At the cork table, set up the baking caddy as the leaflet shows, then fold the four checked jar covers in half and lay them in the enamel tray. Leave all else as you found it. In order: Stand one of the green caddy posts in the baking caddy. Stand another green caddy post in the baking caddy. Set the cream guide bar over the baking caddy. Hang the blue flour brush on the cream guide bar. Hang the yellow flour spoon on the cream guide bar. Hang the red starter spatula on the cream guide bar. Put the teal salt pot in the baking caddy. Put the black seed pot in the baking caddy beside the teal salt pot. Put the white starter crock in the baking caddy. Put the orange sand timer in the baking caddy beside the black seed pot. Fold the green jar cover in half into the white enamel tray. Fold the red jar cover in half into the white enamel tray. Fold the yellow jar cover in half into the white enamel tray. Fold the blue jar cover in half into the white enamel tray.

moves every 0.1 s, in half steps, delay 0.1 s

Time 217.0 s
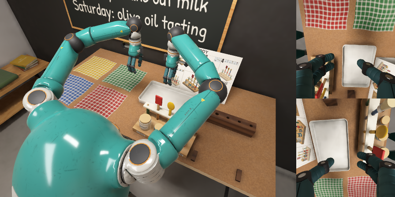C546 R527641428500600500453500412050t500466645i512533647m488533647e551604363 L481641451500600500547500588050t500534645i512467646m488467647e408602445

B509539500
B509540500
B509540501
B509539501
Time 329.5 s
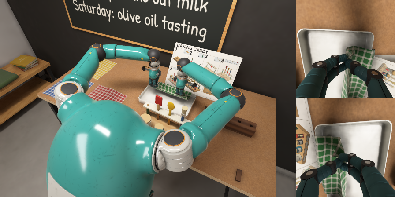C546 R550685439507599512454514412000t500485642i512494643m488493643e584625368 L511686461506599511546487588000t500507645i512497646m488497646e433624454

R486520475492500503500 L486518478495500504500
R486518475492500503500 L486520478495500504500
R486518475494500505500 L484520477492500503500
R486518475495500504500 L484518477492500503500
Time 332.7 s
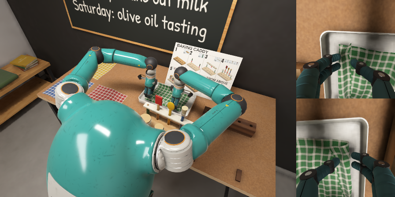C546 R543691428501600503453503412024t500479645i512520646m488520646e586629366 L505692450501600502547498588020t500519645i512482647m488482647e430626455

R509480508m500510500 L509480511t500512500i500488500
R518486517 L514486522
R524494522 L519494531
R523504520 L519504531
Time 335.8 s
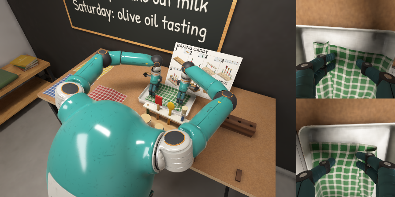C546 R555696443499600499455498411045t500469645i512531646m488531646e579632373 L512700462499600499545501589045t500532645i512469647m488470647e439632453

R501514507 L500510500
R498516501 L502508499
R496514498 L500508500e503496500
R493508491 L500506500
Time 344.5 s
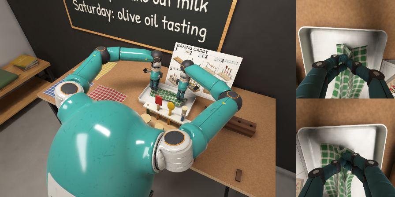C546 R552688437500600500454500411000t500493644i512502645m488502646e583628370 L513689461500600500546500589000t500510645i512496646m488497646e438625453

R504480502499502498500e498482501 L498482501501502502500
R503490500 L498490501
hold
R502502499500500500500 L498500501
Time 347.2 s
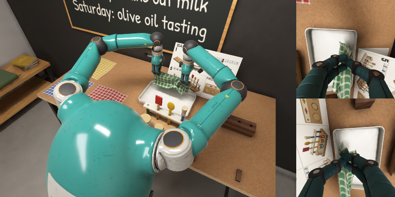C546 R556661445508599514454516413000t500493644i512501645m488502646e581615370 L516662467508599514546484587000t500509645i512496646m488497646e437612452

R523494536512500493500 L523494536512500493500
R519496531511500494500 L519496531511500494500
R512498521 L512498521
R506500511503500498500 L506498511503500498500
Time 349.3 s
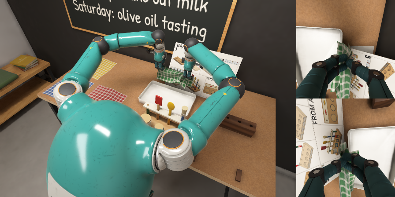C546 R561659454514596524455528415000t500494644i512501645m488502646e580613372 L522660476514596524544472585000t500509645i512496646m488497646e439612452

R514504525505500496500 L514504525506500498500
R521504534509500495500 L521506534509500495500
R525506539511500494500 L522506538511500494500
R523508540511500494500 L521506537511500494500
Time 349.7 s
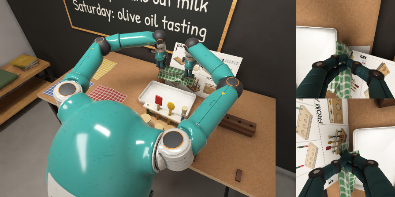C546 R565660460517594529456533416000t500494644i512501645m488502646e578615374 L525661482517594529544467584000t500509645i512496646m488497646e442613451

R520510535511500494500 L519510534511500494500
R518514529508500494500 L516516528508500494500
R512522519505500496500 L509526515505500496500
R505532509 L503534508
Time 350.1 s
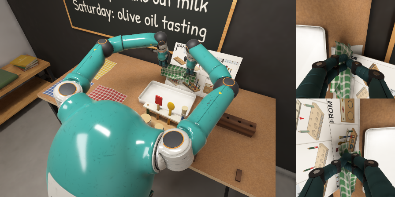C546 R569662468520592534458540419000t500494644i512501645m488502646e576617376 L529664489520592535542460581000t500509645i512496646m488497646e444616451

R501538502 L501538502
R500540500 L500536500
R500538500 L500536500
R500536500 L500534503
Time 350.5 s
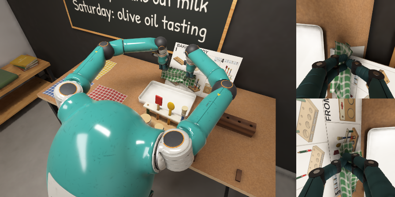C546 R569671468520591535458540419000t500494644i512501645m488502646e576622376 L529672489520591535542459581000t500509645i512496646m488497646e444620451

R500528500 L500528500
R500518500 L500518500
hold
hold
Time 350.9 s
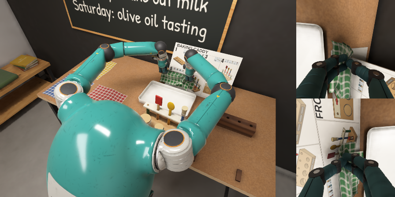C546 R569676469520591535458540419000t500494644i512501645m488502646e576624376 L530677489520591535542459581000t500509645i512496646m488497646e444622452

hold
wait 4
R500504497 L499504498
R499510496 L498508497
R498516494498500501500e503500498 L495516494498500501500
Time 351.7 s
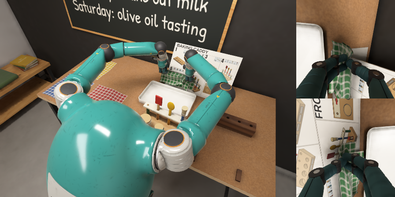C546 R569676468521591535458541419000t500494644i512501645m488502646e577624376 L529678489520591535542459581000t500509645i512496646m488497646e444622452

R494520492 L494520492
R493518491498500501500 L493520491498500501500
R492516486 L493516488498500501500
R491512482498500501500 L490512480497500502500
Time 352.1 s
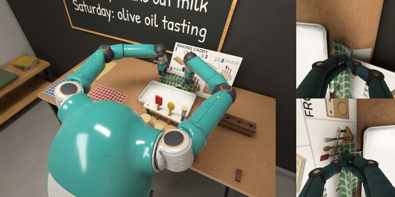C546 R568680467520592534458540418000t500494644i512501645m488502646e578625375 L528681488520592534542460581000t500509645i512496646m488497646e443624452

R489508476497502502500 L486506478
R486504475 L484504477498500501500
R484502477498500501500 L484504477498500501500
R486504475 L485506474496500501500e485492504
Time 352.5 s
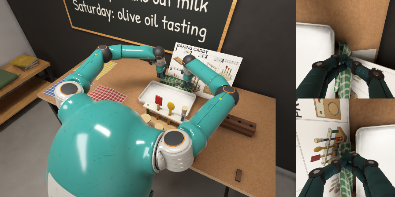C546 R565682461519593533457538418000t500494644i512501645m488502646e581625372 L525683482519593533543462582000t500509645i512496646m488497646e440624453

R488504474497500502500 L485504474
R485506474 L485504474498500501500
R485506474497500502500 L483506475497500502500
R485506474496500501500 L485508474497500502500
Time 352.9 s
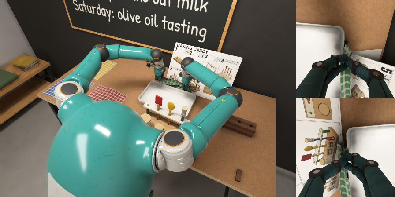C546 R562683456518593531457536417000t500494644i512501645m488502646e583626370 L522684477518593531543464583000t500509645i512496646m488497646e436623454

R485508474496500501500 L486508475497500502500
R486510475497500502500 L484510477497500502500
R487512477495500504500 L484512477495500504500
R487514477495500504500 L487514477495500504500
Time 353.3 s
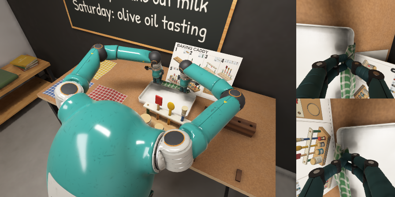C546 R559685451517594529456534417000t500494644i512501645m488502646e584626368 L519686472517594529544466583000t500509645i512496646m488497646e435623454

R487514477494500502500 L488514479494500502500
R491510482 L489512483
R493508488498500501500 L491506489498500501500
R497504492498500501500 L495504494
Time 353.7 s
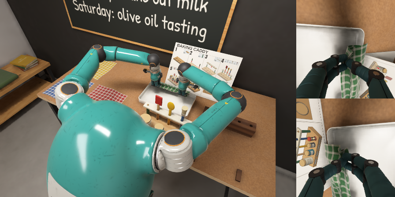C546 R557687446515595526456530415000t500494644i512501645m488502646e585627367 L517689467515595526544470585000t500509645i512496646m488497646e433624454

hold
hold
hold
hold
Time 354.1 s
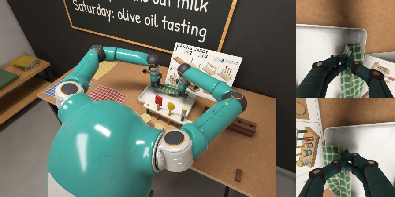C546 R556688445515596526456530415000t500494644i512501645m488502646e585627367 L516689466515595526544470585000t500509645i512496646m488497646e433624454

hold
hold
hold
R498504497498500501500 L498502497498500501500
R495506491 L495506491497500502500
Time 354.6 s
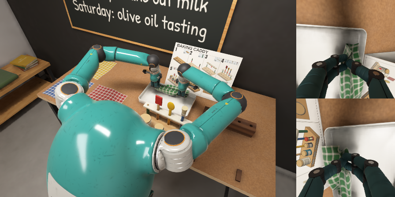C546 R556688445515596525456529415000t500494644i512501645m488502646e585627367 L516689466515596525544471585000t500509645i512496646m488497646e433625454

R492510486497500502500e502496496 L491510485497500502500
R490512480494500502500 L488512481495500504500
R487512477492500503500 L487514480492500503500
R487516477494502505500 L487516477492500503500
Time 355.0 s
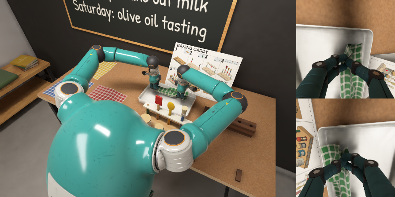C546 R554691441513597522455525414000t500494644i512501645m488502646e586627366 L514692462513597521545475586000t500509645i512496646m488497646e432626454

R488512479495502504500 L487512477495500504500
R487510477494500502500 L486510478495500504500
R487508477492500503500 L484508477492500503500
R487508477494500505500 L486506478492500503500
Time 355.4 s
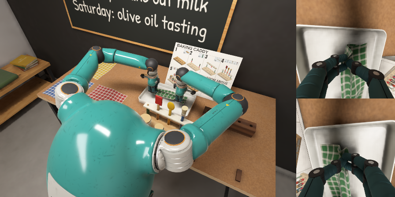C546 R551693436510598517454520413000t500494644i512501645m488502646e587629365 L511694457510598517546480587000t500509645i512496646m488497646e431627455

R487506477495500504500 L487506477495500504500
R487506477494500502500 L487506477495500504500
R489504483494500502500 L489506483495500504500
R494504489497500502500 L493504491
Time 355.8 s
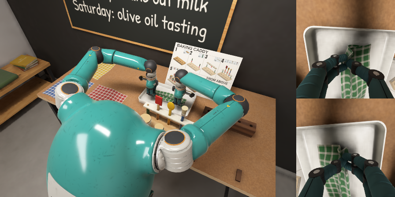C546 R548694432508599514454516413000t500494644i512501645m488502646e587629364 L508695453508599514546484587000t500509645i512496646m488497646e430627455

R496502495 L496502495
hold
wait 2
Rt500522486i500485491m500482489 Lt500476486i500517490m500518489
Rt500508494i500499497m500497496 Lt500490494i500504496m500504496
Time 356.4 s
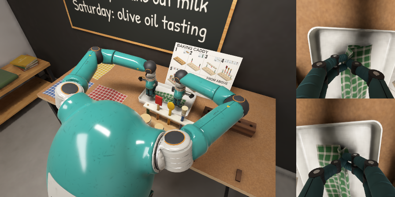C546 R548695431508599513454515413000t500494644i512501645m488502646e587630364 L508696452508599513546485587000t500509645i512496646m488497646e429627455

Rt500491500i500514501m500513500 Lt500507500i500489500m500488500
Rt500484501i500519502m500519501 Lt500513501i500483501m500482501
Rt500482502i500520502m500519501 Lt500516502i500482502m500481501
Rt500490502i500511502m500511501 Lt500510501i500489501m500489501
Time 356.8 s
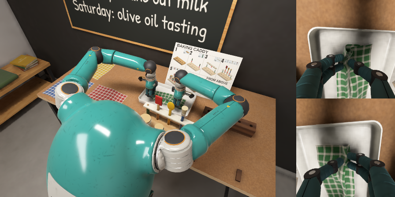C546 R548695431508599513454515413020t500481645i512518646m488517646e587629364 L507696452507599513546485587020t500519645i512482646m488483646e429627455

Ri500504501 Lt500503500i500496500m500496500
hold
Rt500501500i500499500m500499500 Lt500499500i500501500
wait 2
R500496500 L500496500498500501500
R501490502498500501500 L501490502
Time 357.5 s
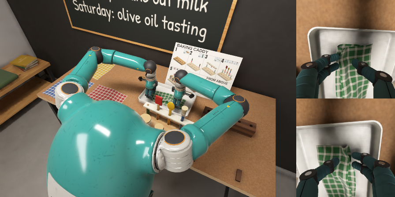C546 R548695431508599513454515413026t500478646i512521647m488521646e587629364 L507696452507599513546485587026t500522645i512479646m488479646e430627455

R501482502 L501484502498500501500
R501478502497500502500 L501478502
R501478502 L502476503496500501500
R502478503496500501500 L502476503
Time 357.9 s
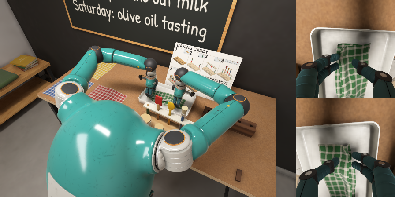C546 R548691431506599511454513412026t500478646i512521647m488521646e587627364 L508692452507599512546487588026t500522645i512479646m488479646e430625455

R502476503 L501476502497500502500
R502476503498500501500 L501478502497500502500
R501482502498500501500 L501482502
R501490502 L501488502
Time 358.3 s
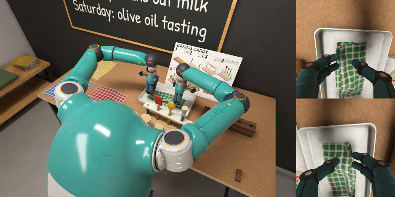C546 R548686432505599510454511412026t500478646i512521647m488521646e587625365 L508687453505599509547490588026t500522645i512479646m488479646e430623455

R501494502498500501500
hold
R500500500
hold
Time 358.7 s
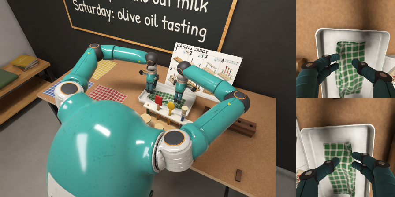C546 R548684432505600509454510412026t500478646i512521647m488521646e587625365 L508686453505599509547490588026t500522645i512479646m488479646e430623455

hold
B500502500
B499504500
B499507500
B499510500
B498513500
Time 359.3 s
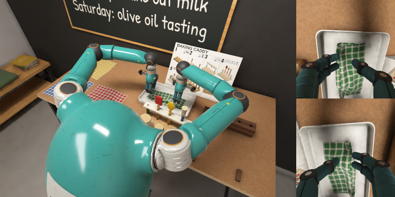C546 R546684432505600509454510412026t500478646i512521647m488521646e584625366 L506686453505599509547490588026t500522645i512479646m488479646e428623456

B497516500
B497519500
B497522500
B497524500
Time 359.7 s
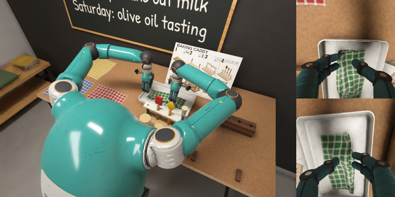C546 R539684435505600509454510412026t500478646i512521647m488521646e577625369 L499686456505599509547490588026t500522645i512479646m488479646e420623459

B496526500
B496528499
B496530499
B495532500
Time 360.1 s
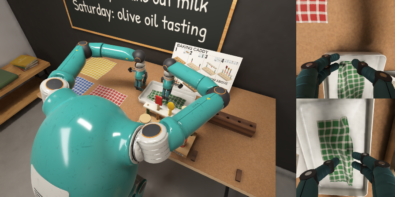C546 R528685439505600509453510412026t500478646i512521647m488521646e565625373 L488686460505599509547490588026t500522645i512479646m488479646e409623463

B495534500
B495535500
B495536500
B494538500
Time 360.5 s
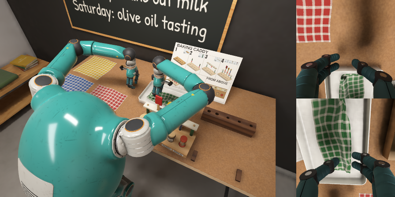C546 R514685445505600509453510412026t500478646i512521647m488521646e551625379 L474686466505599509547490588026t500522645i512479646m488479646e395623469

B494539499
B494539499
B494539500
B495539500
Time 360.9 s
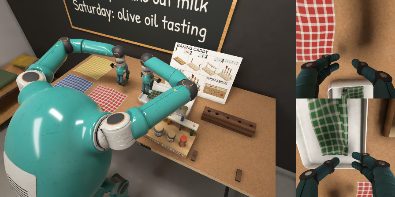C546 R498684451505600509453510412026t500478646i512521647m488521646e535625385 L458686472505599509547490588026t500522645i512479646m488479646e378623475

B495539500
B494539500
B494539500
B495538499
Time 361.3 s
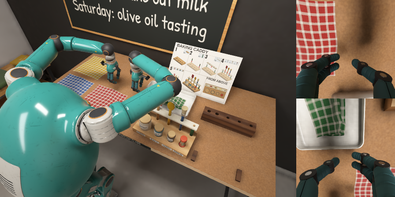C546 R482685458505600509453510412026t500478646i512521647m488521646e519625391 L442686479505599509547490588026t500522645i512479646m488479646e362623482

B495536499
B495535500
B495534500
B495532500
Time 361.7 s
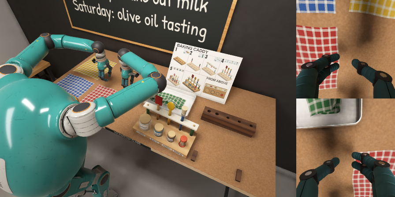C546 R468685464505600509453510412026t500478646i512521647m488521646e504625397 L428686485505599509547490588026t500522645i512479646m488479646e348623488

B495530500
B496528500
B496527500
B496525500
